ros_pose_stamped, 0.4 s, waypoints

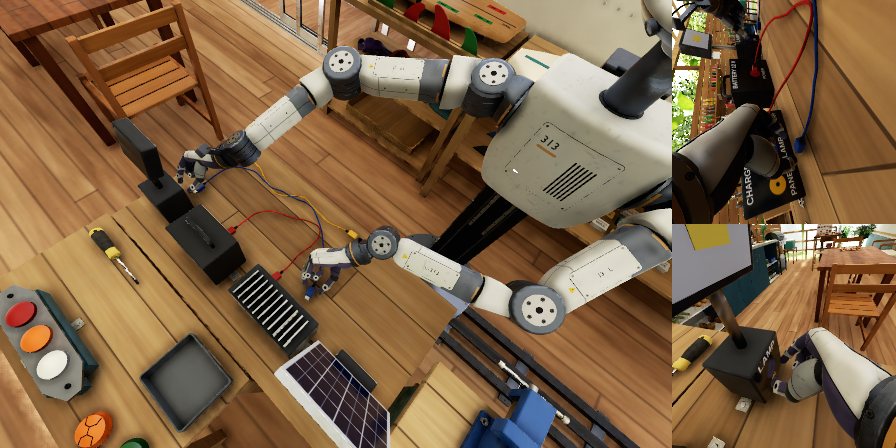R 647 -709 56, 67 -3 -74, 1 -100 5, 15, tips 15 26 124, 16 69 126, 6 43 74, -10 40 66, -21 39 60. L 596 -246 36, 70 16 -70, -22 97 0, 18, tips 15 -23 124, 15 -70 125, 6 -43 74, -10 -40 66, -22 -39 60. Base. Camera 775 -95 791, -41 -27 -87, -68 73 9
right_pose: {position: {x: 0.6471, y: -0.7090, z: 0.0561}, orientation: {x: 0.933, y: 0.011, z: 0.359, w: 0.020}}
right_gripper: {position: 0.0153}
right_thumb: {thumb_x: 0.0150, thumb_y: 0.0256, thumb_z: 0.1241}
right_index: {index_x: 0.0156, index_y: 0.0686, index_z: 0.1257}
right_middle: {middle_x: 0.0064, middle_y: 0.0431, middle_z: 0.0740}
right_ring: {ring_x: -0.0100, ring_y: 0.0404, ring_z: 0.0656}
right_little: {little_x: -0.0212, little_y: 0.0394, little_z: 0.0596}
left_pose: {position: {x: 0.5956, y: -0.2461, z: 0.0356}, orientation: {x: -0.102, y: 0.916, z: 0.045, w: 0.386}}
left_gripper: {position: 0.0182}
left_thumb: {thumb_x: 0.0147, thumb_y: -0.0235, thumb_z: 0.1242}
left_index: {index_x: 0.0154, index_y: -0.0700, index_z: 0.1254}
left_middle: {middle_x: 0.0061, middle_y: -0.0435, middle_z: 0.0741}
left_ring: {ring_x: -0.0099, ring_y: -0.0399, ring_z: 0.0657}
left_little: {little_x: -0.0215, little_y: -0.0391, little_z: 0.0597}
base: {forward: 0.0000, left: 0.0000, turn_left: 0.000}

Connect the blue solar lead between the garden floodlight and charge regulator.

right_pose: {position: {x: 0.6473, y: -0.7089, z: 0.0564}, orientation: {x: 0.933, y: 0.011, z: 0.359, w: 0.020}}
right_gripper: {position: 0.0151}
right_thumb: {thumb_x: 0.0152, thumb_y: 0.0257, thumb_z: 0.1240}
right_middle: {middle_x: 0.0063, middle_y: 0.0432, middle_z: 0.0742}
right_ring: {ring_x: -0.0101, ring_y: 0.0404, ring_z: 0.0653}
right_little: {little_x: -0.0218, little_y: 0.0395, little_z: 0.0591}
left_pose: {position: {x: 0.5960, y: -0.2469, z: 0.0150}, orientation: {x: -0.130, y: 0.912, z: 0.057, w: 0.385}}
left_gripper: {position: 0.0082}
left_thumb: {thumb_x: 0.0148, thumb_y: -0.0308, thumb_z: 0.1242}
left_index: {index_x: 0.0148, index_y: -0.0608, index_z: 0.1255}
left_middle: {middle_x: 0.0061, middle_y: -0.0435, middle_z: 0.0740}
left_ring: {ring_x: -0.0099, ring_y: -0.0401, ring_z: 0.0651}
left_little: {little_x: -0.0211, little_y: -0.0392, little_z: 0.0592}
